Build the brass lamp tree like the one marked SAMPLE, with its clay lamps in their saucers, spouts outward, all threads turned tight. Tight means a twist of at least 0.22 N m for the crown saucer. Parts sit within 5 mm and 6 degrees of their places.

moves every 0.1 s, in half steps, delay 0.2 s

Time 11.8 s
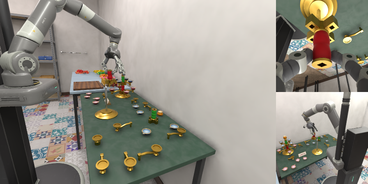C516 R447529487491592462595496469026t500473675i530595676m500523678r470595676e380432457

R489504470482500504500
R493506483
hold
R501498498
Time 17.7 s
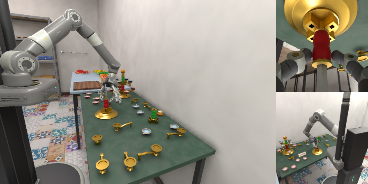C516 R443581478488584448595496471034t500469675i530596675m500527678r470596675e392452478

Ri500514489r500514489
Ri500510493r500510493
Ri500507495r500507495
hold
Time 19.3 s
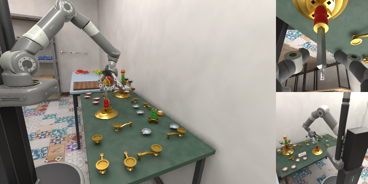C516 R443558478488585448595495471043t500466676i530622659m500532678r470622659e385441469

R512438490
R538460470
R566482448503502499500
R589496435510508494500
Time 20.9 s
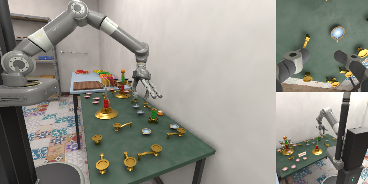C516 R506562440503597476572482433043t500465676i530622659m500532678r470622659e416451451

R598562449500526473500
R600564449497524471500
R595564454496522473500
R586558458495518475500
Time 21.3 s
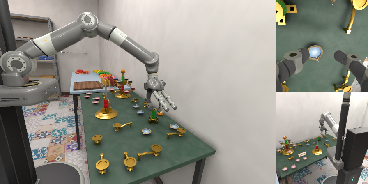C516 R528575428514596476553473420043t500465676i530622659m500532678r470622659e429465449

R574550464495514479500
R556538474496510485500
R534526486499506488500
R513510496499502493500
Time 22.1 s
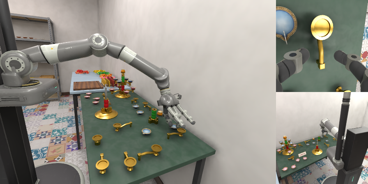C516 R551591416528590468531460414043t500465676i530622659m500532678r470622659e441489446

R505524494t500504500i500502498m500495500r500502498
R512546486500502500500
R513550484t500504500m500495500
R510536489t500504500m500497500
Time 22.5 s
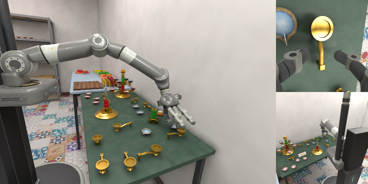C516 R552592416529590468531460414042t500466676i530622659m500532678r470622659e442491446

R505524494t500502500m500496499
R503516495t500507498i500500499m500488496r500500499
R502508496t500501500i500503497m500497499r500503497
Rt500505499i500501499m500492498r500501499
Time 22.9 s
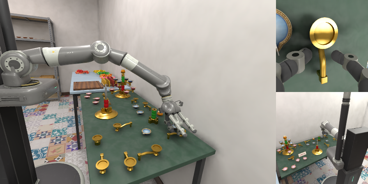C516 R554601413528590468531460414032t500471675i530621660m500526678r470621660e445499443

Rt500498502i500505496m500506502r500505496
Rt500497502
Rt500499502i500505495m500501502r500505495
Rt500502501
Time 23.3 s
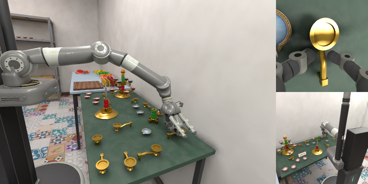C516 R554602413528590468531460414020t500476674i530619662m500519676r470619662e445499443

Rt500503501i500503497r500503497
Rt500503501m500495500
Rt500503501m500495500
Rt500504500m500495500
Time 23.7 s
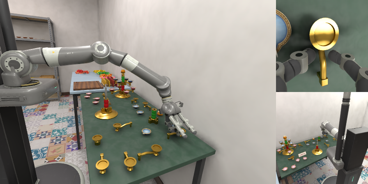C516 R554602413528590468531460414020t500477675i530620661m500521678r470620661e445499443

Rt500504500m500495500
Rt500504500m500495500
Rt500504500m500499500
Rt500503499i500503497m500493497r500503497
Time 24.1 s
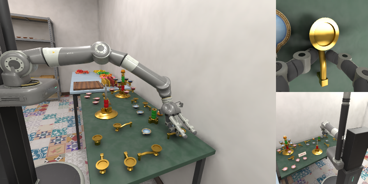C516 R554602413528590468531460414011t500481675i530621660m500516678r470621660e445499443

Rt500512495i500500499m500479490r500500499
Rt500521490i500496503m500466481r500496503
R500496500t500523488i500494505m500464479r500494505
R501478503t500524488i500494504r500494504
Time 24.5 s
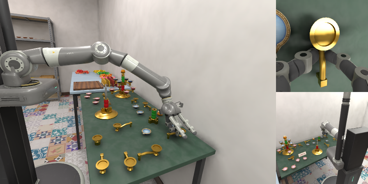C516 R554602413528590468531460414006t500484675i530619662m500513677r470619662e445499443

R496460503500498500500i500496503m500465480r500496503
R472456502503486504500i500496502r500496502
R445464502506474505500i500494504r500494504
R429466502507464508500i500496503r500496503
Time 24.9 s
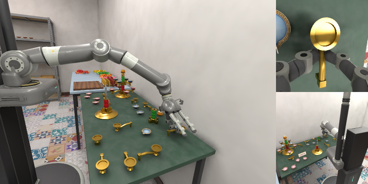C516 R553597413529591469533460414005t500484675i530611668m500513677r470611668e444496443

R415466504508456511500i500494503r500494503e459388475
R406468504507448513500i500497502r500497502e455392460
R401470506506442514500i500499500r500499500
R398474507506436514500i500498501r500497501
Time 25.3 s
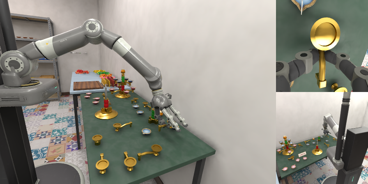C516 R537590414530594482559467426005t500484675i530604672m500513677r470604672e437473440

R400478508504432513500i500498501r500498501
R400480508503430513500i500496502r500496502
R402484509502430510500r500496502
R403486509502428505500
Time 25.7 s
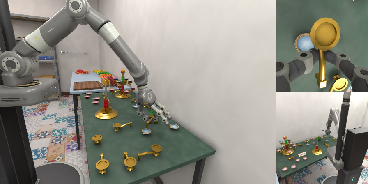C516 R515585416527596499590475464005t500484675i530603673m500513677r470602673e426452424

R403490509501428503500i500497501r500497501
R403492509501428503500r500497501
R404494512501428503500
R407496511501428503500i500497501r500497501
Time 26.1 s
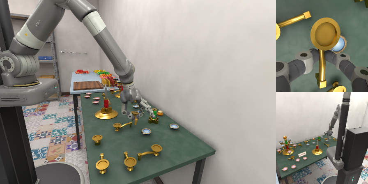C516 R493582419521597511596477516005t500484675i530599675m500513677r470598675e415441408

R408498514503428504500
R409500517503428504500
R407500520501428503500
R405502524503430504500
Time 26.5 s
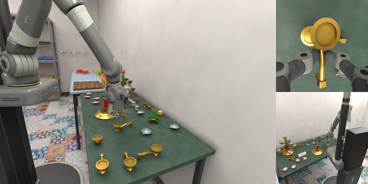C516 R472581422512597521573478564005t500484675i530596676m500513677r470595676e406436396

R408502527504430504500
R410502531509432505500
R413500539512436506500
R417498550514440507500
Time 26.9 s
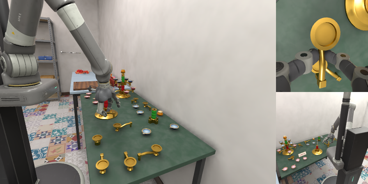C516 R451582428498597525530477593005t500484675i530595676m500513677r470594676e400434390

R426496561513442509500
R438498574512446511500
R454502587512452511500
R468508594511458510500
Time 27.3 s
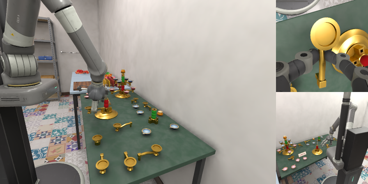C516 R433581440481594529487468594005t500484675i530595676m500513677r470594676e400435386

R482516594507472508500
R491520585504488506500
R494520564503496504500
R498514539
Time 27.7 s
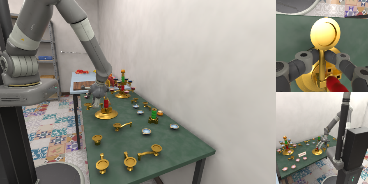C516 R426584460467590528466461586005t500484675i530595676m500513677r470594676e412442390

R501506516
hold
R500498500
hold
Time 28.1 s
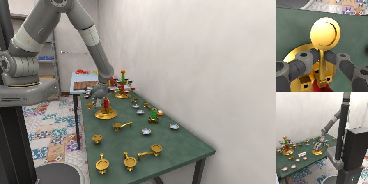C516 R426587467466590528465460585005t500484675i530595676m500513677r470594676e419447395

R500500500499498497500
R499504502498492495500
R496508503498488495500
R499512502497490496500
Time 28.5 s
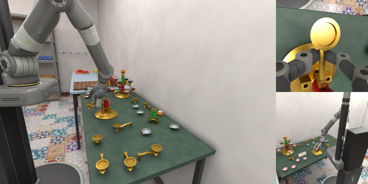C516 R426587467467590527463461584005t500484675i530595676m500513677r470594676e419446396

R500514500i500499500m500466481
R500518500500500500500
R501520498
R500518500
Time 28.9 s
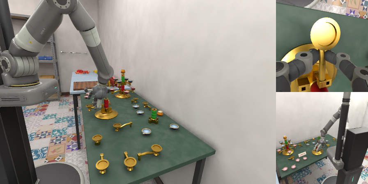C516 R426590468467591524458463583005t500484675i530595676m500513677r470594676e420447399

R501512503
R500506500
R501504498
hold
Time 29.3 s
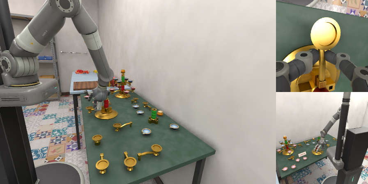C516 R426594468467591525458463583005t500484675i530594676m500513677r470594676e423450399

hold
Rt500521490m500469484
Rt500510496m500485494
Rt500499500m500500501
Rt500498500m500501500
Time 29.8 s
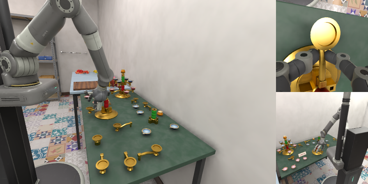C516 R426594468468591525458463583005t500484675i530594676m500513677r470594676e424450399

Rt500497500m500502500
Rt500497500m500503499
Rt500491500i500511495m500510500r500511494
Rt500491500i500517491m500510500r500517491
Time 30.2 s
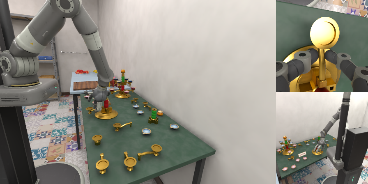C516 R426594468467591525458463583010t500481675i530594676m500515678r470594676e424450399

Rt500493500i500521488r500517491
Ri500519488r500516490
Ri500513490r500514490
Ri500509493r500511491
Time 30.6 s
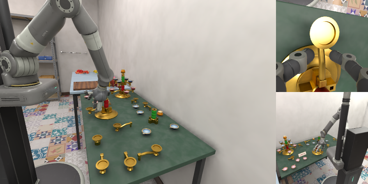C516 R426594468467591525458463583027t500473676i530609669m500524678r470609669e424450399

Rr500507494
R500498500r500503497
R500496500i500501499r500505496
R500478500
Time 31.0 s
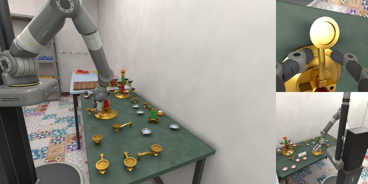C516 R426594468467591525458463583029t500472676i530624658m500525678r470621660e424450399

R500454500
R505452478r500501499
R510468445i500502498
R525480416
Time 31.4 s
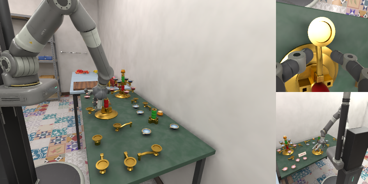C516 R426589468468591525458463583029t500472676i530623658m500525678r470625657e420447398

R539484401500500500500
R553488404491498491500i500503497
R564492414481498479500
R575496431477498475500
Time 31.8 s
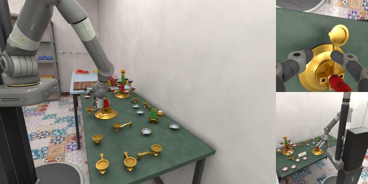C516 R431583451468591525458463583030t500472676i530623659m500526678r470625657e412443388

R587502443479498476500
R601512459479500476500
R609520475479502476500
R606526486480500478500
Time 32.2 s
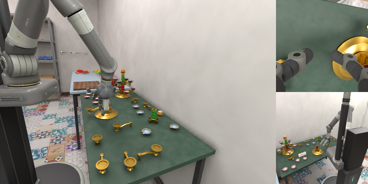C516 R447582435483598512452481586030t500472676i530622659m500526678r470625657e408438391

R598530491481500479500
R578528497486502484500
R555520501490500488500
R532510503493500492500
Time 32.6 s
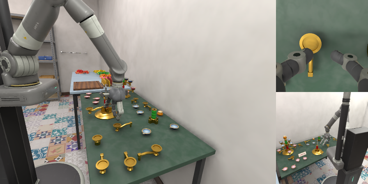C516 R470588430498600498452501588030t500472676i530622659m500526678r470625657e416443400

R513504502
hold
hold
R502524501
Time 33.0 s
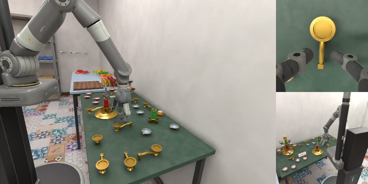C516 R478591430503600493453508588030t500472676i530622659m500526678r470625657e420446404

R502546501
R503548499
R501536498
R498524499
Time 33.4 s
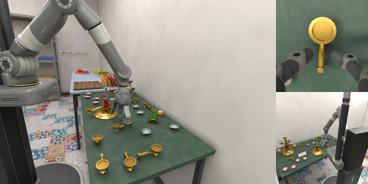C516 R478596430504600493453508588030t500472676i530622659m500526678r470625657e423449405

R501516498
hold
R500502500
hold
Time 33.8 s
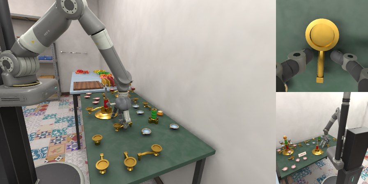C516 R479602429504600493453508588030t500472676i530622659m500526678r470625657e427452406

hold
Rt500504500i500502498m500495500
hold
hold
Rt500504500m500495500
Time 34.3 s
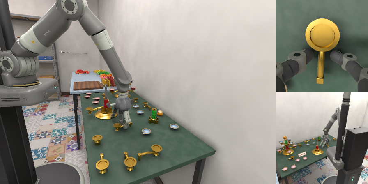C516 R479602429504600493453508588027t500474675i530622659m500524678r470625657e427452406

Rt500504500m500495500
Rt500504500
Rt500504500m500495500
Rt500504500m500495500
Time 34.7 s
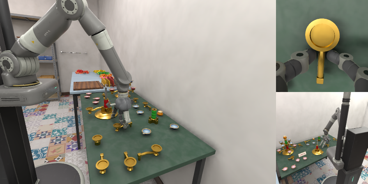C516 R479602429504600493453508588016t500478675i530621660m500518678r470625657e427452406

Rt500504500m500495500
Rt500504500m500499500
Rt500503499m500493497r500499501
Rt500512495i500500499m500479490r500495504
Rt500520490i500496503m500467481r500493506
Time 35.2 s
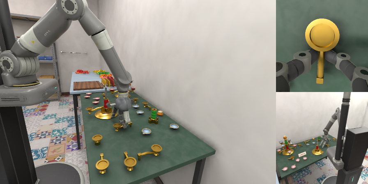C516 R479602429504600493453508588009t500482676i530621660m500514678r470625657e427452406

Rt500523488i500493506m500464479r500493506
R500488500t500523489i500494505r500492506
R500470500i500495503r500492506
R503460517500506500500i500496503r500492506
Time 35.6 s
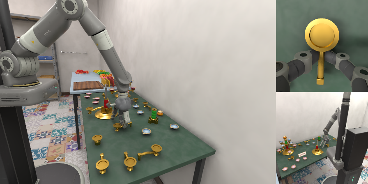C516 R479602429504600493453508588005t500484675i530614666m500512677r470618662e427452406

R507462548500518500500i500497502r500492505
R509466581499532502500r500492505
R507464602499546502500r500493504
R500462607499554502500r500493504
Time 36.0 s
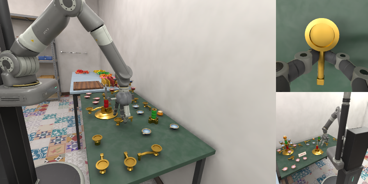C516 R479594436503600493461508592005t500484675i530608670m500512677r470608670e424449408

R491464606499558502500i500499501r500494503
R485468605500560500500
R480470602502560501500r500496502
R472474600501560503500i500499500r500496502
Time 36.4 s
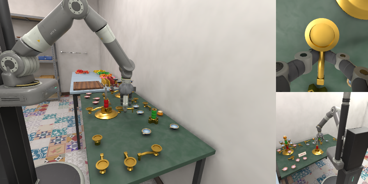C516 R479587459499600491502509600005t500484675i530608670m500512677r470600674e423448422

R466478595501562503500
R457486595502562501500
R449492588502560501500
R438500578502556501500
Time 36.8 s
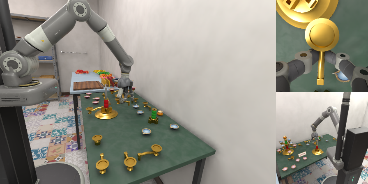C516 R472582481494600494547508588005t500484675i530602674m500512677r470597676e420448435

R430508568502550501500
R420514547502544501500
R413518526502540501500
R414516501502530501500
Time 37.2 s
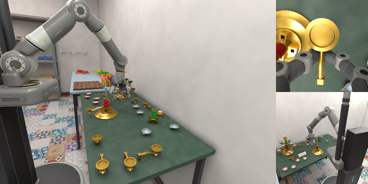C516 R457583498492600497578508562005t500484675i530601675m500512677r470596676e415447445

R420514482502516501500
R433508473502506501500
R450504475
R471500481
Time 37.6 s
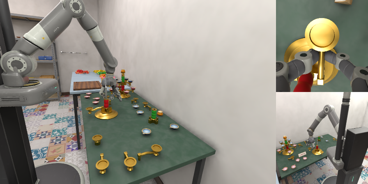C516 R439586497491600500588508546005t500484675i530601675m500512677r470596676e408442448

R488500492
hold
hold
hold
